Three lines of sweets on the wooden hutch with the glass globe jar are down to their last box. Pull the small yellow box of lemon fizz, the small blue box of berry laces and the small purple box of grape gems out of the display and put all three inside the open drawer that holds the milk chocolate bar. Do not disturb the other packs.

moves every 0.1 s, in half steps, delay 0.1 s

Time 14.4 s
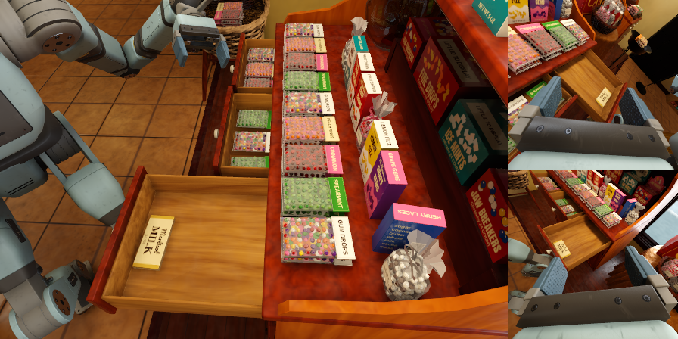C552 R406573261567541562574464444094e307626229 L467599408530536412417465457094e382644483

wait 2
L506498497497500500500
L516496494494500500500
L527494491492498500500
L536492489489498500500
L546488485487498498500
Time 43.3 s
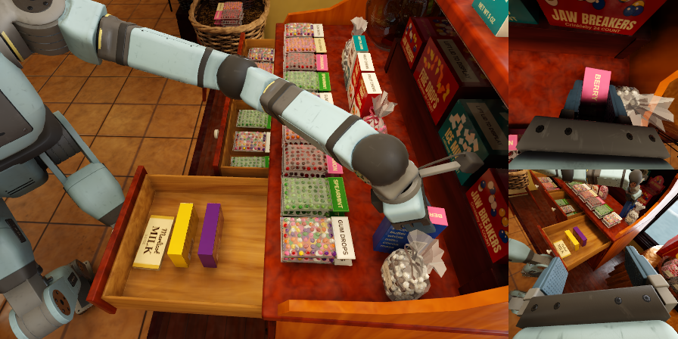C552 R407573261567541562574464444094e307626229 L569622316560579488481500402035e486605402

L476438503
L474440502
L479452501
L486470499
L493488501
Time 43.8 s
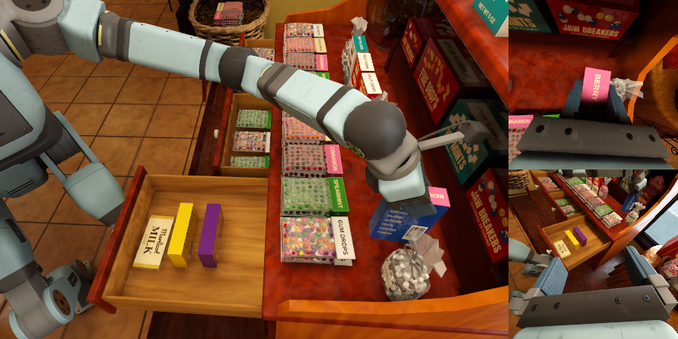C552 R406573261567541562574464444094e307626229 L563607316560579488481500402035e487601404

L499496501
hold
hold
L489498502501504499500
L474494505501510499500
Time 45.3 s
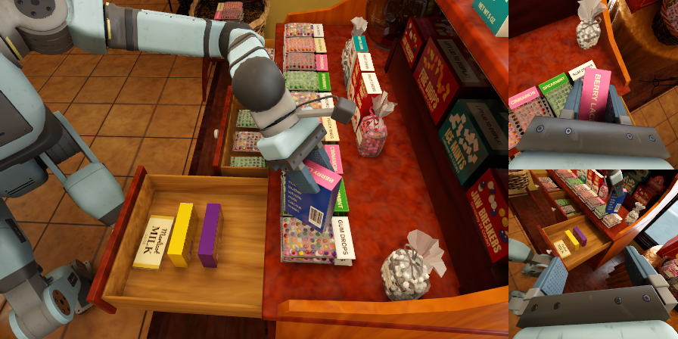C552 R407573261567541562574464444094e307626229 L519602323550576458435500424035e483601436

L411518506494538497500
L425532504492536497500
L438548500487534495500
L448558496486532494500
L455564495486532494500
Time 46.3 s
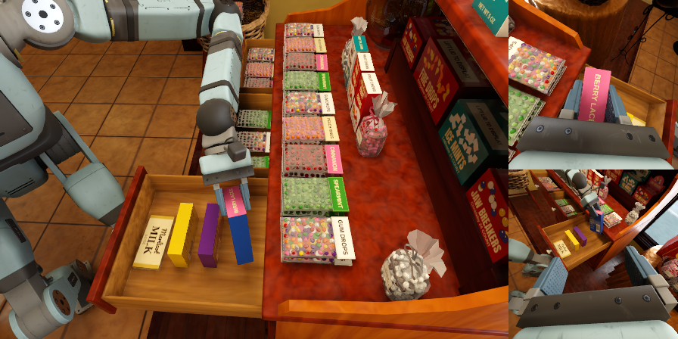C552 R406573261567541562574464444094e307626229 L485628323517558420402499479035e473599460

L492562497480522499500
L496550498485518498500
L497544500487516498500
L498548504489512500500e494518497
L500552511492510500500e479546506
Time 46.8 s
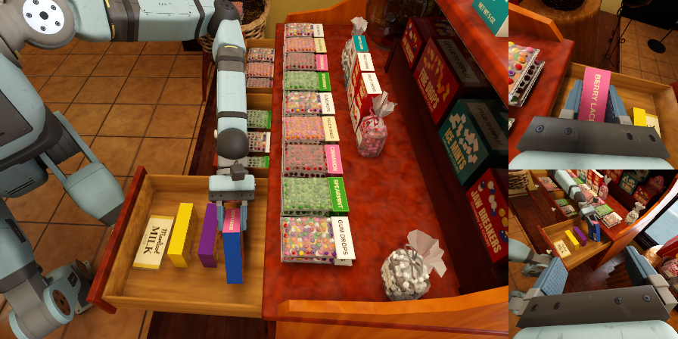C552 R406573261567541562574464444094e307626229 L482645322499543410400499500035e473600460

L499552523497510500500e472546514
L501546537506506497500
L502544550516502496500
L503546560527500497500
L503556562536500497500
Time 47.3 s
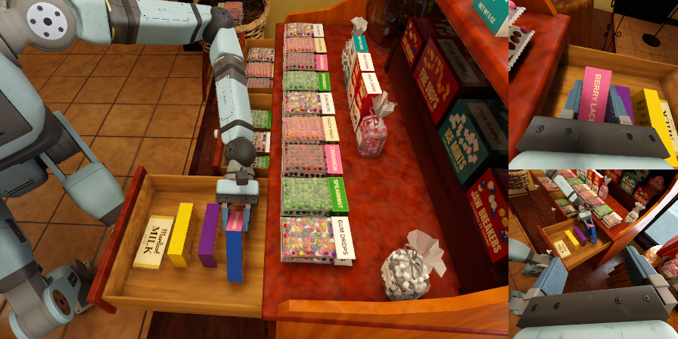C552 R406573261567541562574464444094e307626229 L483657330494544410400500507035e468605464

L505560558540502499500
L505560547540502499500
L504558537538500497500
L504556528533498497505
L503548519528500498500
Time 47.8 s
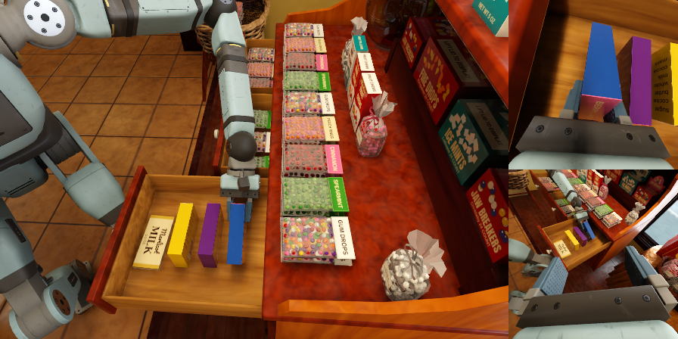C552 R406573261567541562574464444094e307626229 L483672344495570429400500507035e471595465

L502536511521500499500
L501522507513500499500
L500518506510500499524
hold
L500506500
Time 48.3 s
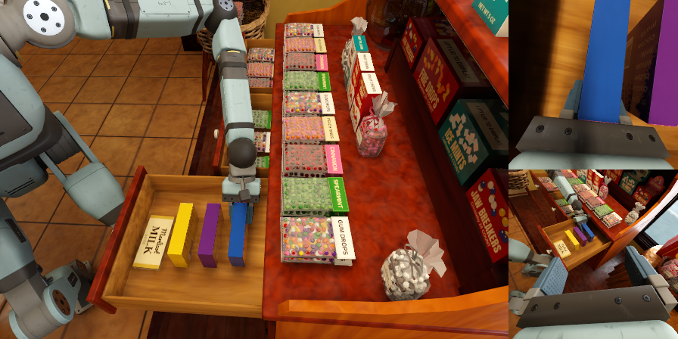C552 R406573261567541562574464444094e307626229 L484680347496579439400500507035e471598464

hold
L500498500503500500500
hold
hold
hold
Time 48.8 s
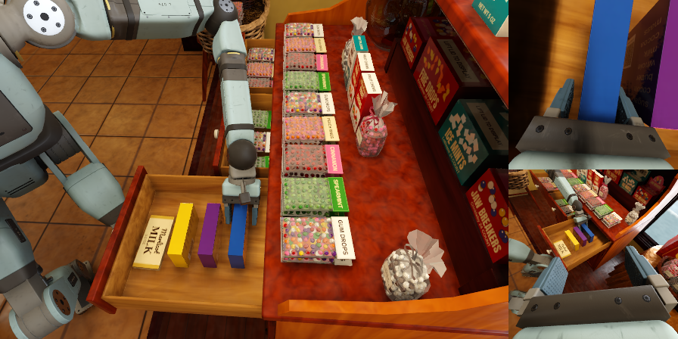C552 R406573261567541562574464444094e307626229 L484681347496581441400500507059e471599463

L500488500
L500472500
L500450503
L500428503500500500508
L501410504
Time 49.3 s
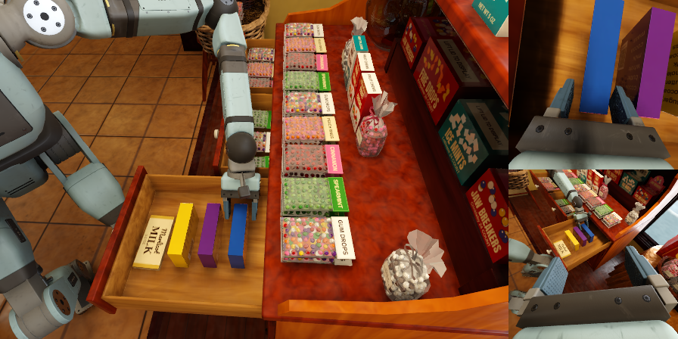C552 R407573261567541562574464444094e307626229 L484672348496581441400500507059e471595465

L500398506500500500521
L500394511
L501398516500500500511
L502408514
L502422511500500500503
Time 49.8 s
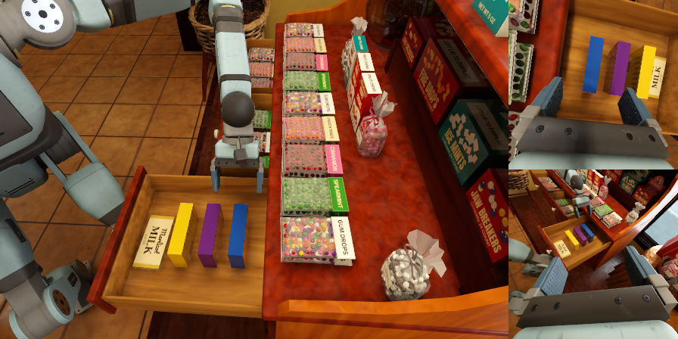C552 R406573261567541562574464444094e307626229 L484644351496581441400500507091e470578471

L500446508
L500466506
L501484501
hold
hold
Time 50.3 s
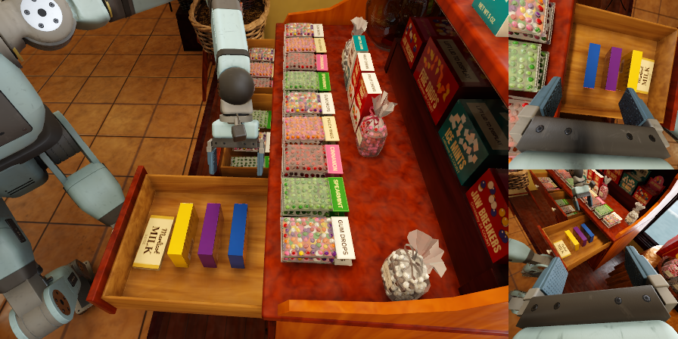C552 R406573261567541562574464444094e307626229 L484633352496581442400500507094e468570474

hold
hold
hold
hold
hold
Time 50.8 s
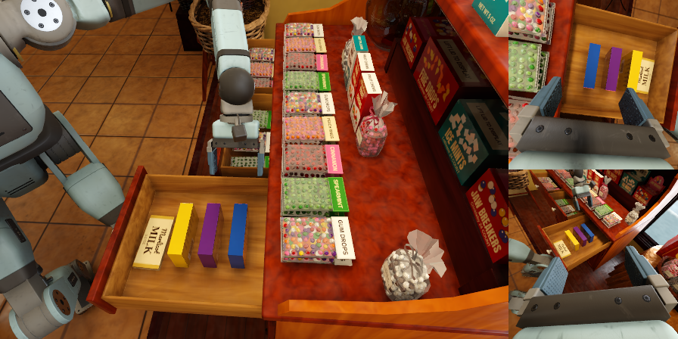C552 R406573261567541562574464444094e307626229 L484633352496581442400500507094e468570474

hold
hold
hold
hold
hold
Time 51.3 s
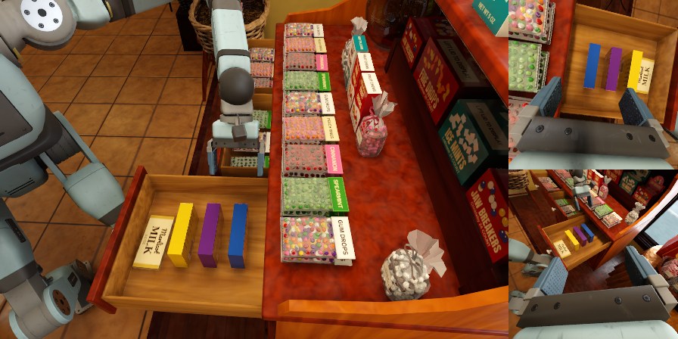C552 R406573261567541562574464444094e307626229 L484633352496581442400500507094e468570474

done
